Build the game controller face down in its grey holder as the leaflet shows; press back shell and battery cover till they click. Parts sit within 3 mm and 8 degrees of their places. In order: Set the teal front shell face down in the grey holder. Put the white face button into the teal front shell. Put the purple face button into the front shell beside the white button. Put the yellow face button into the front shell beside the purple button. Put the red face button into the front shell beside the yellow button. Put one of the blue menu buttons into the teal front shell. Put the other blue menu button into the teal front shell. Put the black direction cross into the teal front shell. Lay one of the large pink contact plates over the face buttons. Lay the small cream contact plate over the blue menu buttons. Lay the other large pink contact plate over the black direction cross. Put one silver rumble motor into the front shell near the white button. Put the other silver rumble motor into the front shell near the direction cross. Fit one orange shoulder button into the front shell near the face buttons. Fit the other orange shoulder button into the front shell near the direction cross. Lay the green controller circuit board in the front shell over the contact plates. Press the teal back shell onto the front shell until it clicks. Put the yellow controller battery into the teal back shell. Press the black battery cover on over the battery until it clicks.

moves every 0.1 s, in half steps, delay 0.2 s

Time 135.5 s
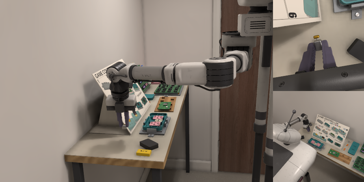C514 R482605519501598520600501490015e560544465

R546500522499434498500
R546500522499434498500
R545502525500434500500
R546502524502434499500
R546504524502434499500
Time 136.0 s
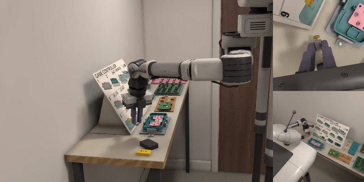C514 R494604525489598518587501549015e571540460

R546506524500436500500e518486496
R546508524499436498500e506490500
R545510525499438498500e503494497
R537514521500450500500e496498501
R526516514500464500500
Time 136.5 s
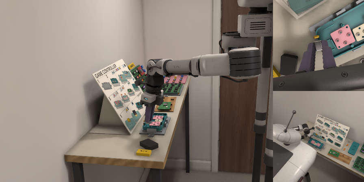C514 R506605531481598509545500589015e577536459

R513512508502480499500
R503506503502492499500
hold
R500500500
hold
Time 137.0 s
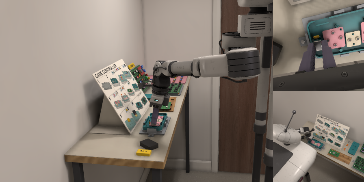C514 R511608534479598506524499597015e576537459

hold
R501508497504500518500
R503514497507500532500
R504512499505500526500
R501508502502500512500
R500506500
R504504499499500498500
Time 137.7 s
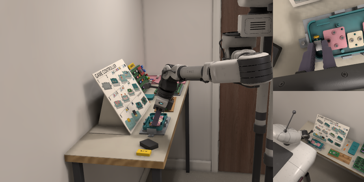C514 R512610533465593509524500597015e585541456

R504502499497500486500
R500504500496500476500
R496504501494500477500
R496502501497500484500
R498500501497500492500
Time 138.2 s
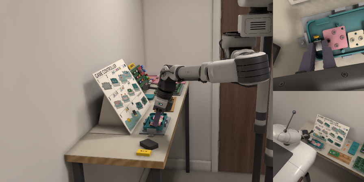C514 R512611533472596507524500597015e581540457

hold
hold
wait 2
R500500500500500500510
R500500500500500500505
hold
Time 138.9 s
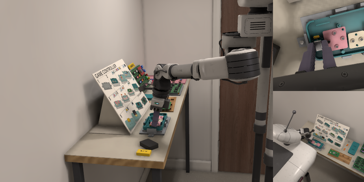C514 R512612534479598505524500597015e576538459

hold
hold
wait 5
R501480502
R501462510499504498514
R506460542498518494500
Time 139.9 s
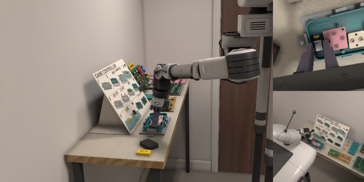C514 R512612534479598505524500597020e576538459

R510468577496532489500
R513476605494544483500
R517482621492550482500
R519486627490554482500
R519486627488554483500
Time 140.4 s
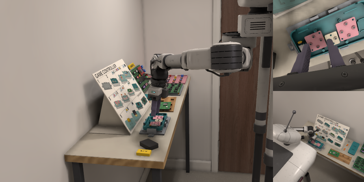C514 R514603548488599506543500590034e562532465

R518488625486556484500
R518492625485556486500
R514494624482558489500
R512494625480558490500
R507494625480558492500
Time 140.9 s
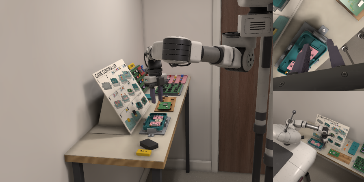C514 R519600582503600495582500558034e529528496

R503496624479560495500e457510674
R497498624478562497500
R490500622477562500500
R476502619477562502500
R464506616479562505500e530484655
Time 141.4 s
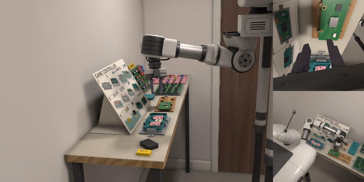C514 R520598615501596473600500506034e514528542

R445510610479560507500e540486641
R424510603481560511500
R399516582483556512500
R382520558488548513500
R373524523491536510500
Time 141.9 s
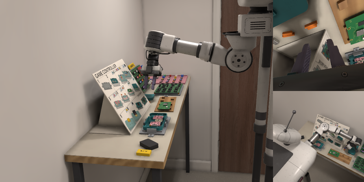C514 R509600645477588458588500452034e522528581

R376526497494526508500
R397524477498516505500
R426520469
R458510477
hold
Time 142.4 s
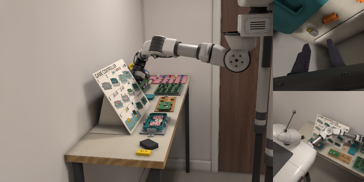C514 R479606651459582460569499428034e525535589

hold
R499500498501500502500
hold
hold
R504512505
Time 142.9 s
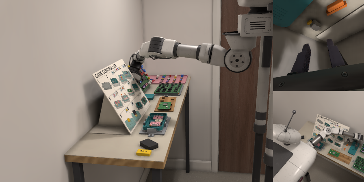C514 R474607648458582461569500427034e524535587

R509524507
R510532509
R506532506
R506528504
R503522501
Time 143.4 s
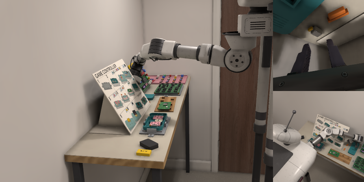C514 R476611649458582461569500427034e524538589

R500516500
R497512499
R500510500
R500508500
hold
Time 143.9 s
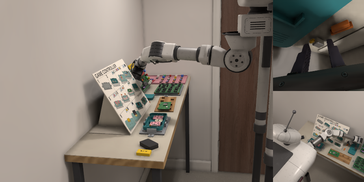C514 R476617649458582461569500427034e524541590

hold
R500500500500502500479
hold
R500500500500500500500
hold
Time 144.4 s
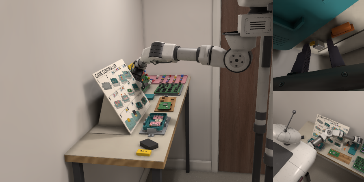C514 R476618649458582461568500427034e524541590

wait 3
R500500500500500500497
hold
hold
R500480500
R507460502
R538458512500496500500
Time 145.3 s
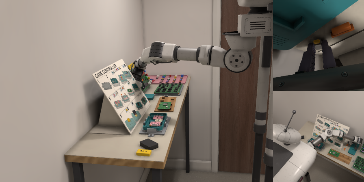C514 R476618649458582461568500427015e524541590

R575470521500492500500
R604476513500482500500
R616478493500472500500
R617484466500458500500e499478492
R608488439500446500500e495466480
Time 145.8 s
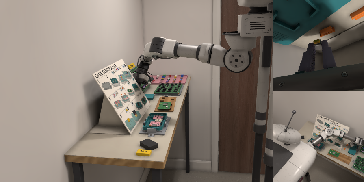C514 R490609652460582459573501432015e525535590

R595492420499440498500e487466462
R580494409499438498500e477478445
R570498402499436498500e469492428
R560502399499436498500e469494418
R553506397499436498500
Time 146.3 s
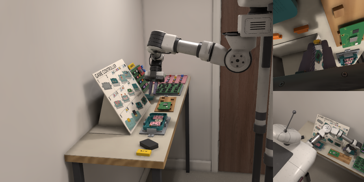C514 R517606636483582446596501471015e523528583

R549508396499436498500
R544508394499436498500
R537512394499436498500
R532516398499438498500e493506375
R528520404499442498500e501512375
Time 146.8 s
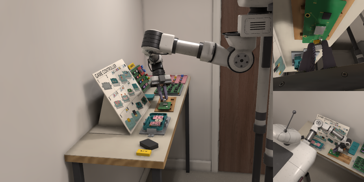C514 R531608609515582446596501528015e516525557

R521526425499456498500e506512401
R512528449499470498500
R504522475500484500500
R499518492
R499514498
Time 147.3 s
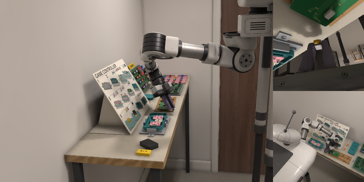C514 R537613587538582458574500567015e516527530

R501514502
R501512502
R498508501
R498504501
hold
